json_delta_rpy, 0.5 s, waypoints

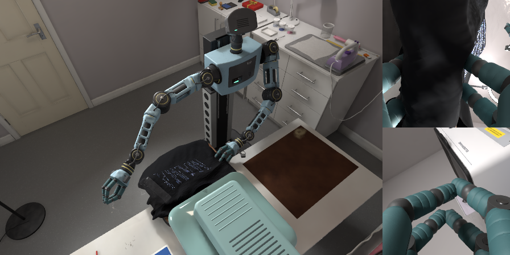R 375 -943 1049, 47 -87 -14, 34 33 -88, 0, tips 16 4 128, 19 12 134, -19 4 132, -19 -5 132. L 354 -336 808, 8 -98 -18, 1 -18 98, 38, tips 18 19 131, 19 -35 131, -19 -35 131, -19 20 131. Camera 995 -825 1991, -59 31 -74, 53 85 -7

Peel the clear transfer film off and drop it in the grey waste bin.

{"right": {"position": {"x": 28.1, "y": 8.8, "z": -2.7}, "rotation": {"roll": -0.2, "pitch": 2.1, "yaw": 0.1}, "thumb": {"thumb_x": 2.6, "thumb_y": 15.5, "thumb_z": -10.8}, "index": {"index_x": 0.0, "index_y": -41.7, "index_z": -28.8}, "middle": {"middle_x": 0.0, "middle_y": -36.4, "middle_z": -27.8}, "ring": {"ring_x": 0.0, "ring_y": 34.5, "ring_z": -26.1}}, "left": {"position": {"x": 0.4, "y": 0.9, "z": -2.1}, "rotation": {"roll": 0.8, "pitch": 0.2, "yaw": 0.1}, "grip": 0.21, "thumb": {"thumb_x": 0.4, "thumb_y": -24.6, "thumb_z": -10.9}, "index": {"index_x": 0.0, "index_y": 37.5, "index_z": -13.0}, "middle": {"middle_x": 0.0, "middle_y": 37.3, "middle_z": -12.9}, "ring": {"ring_x": 0.0, "ring_y": -35.3, "ring_z": -19.0}}}
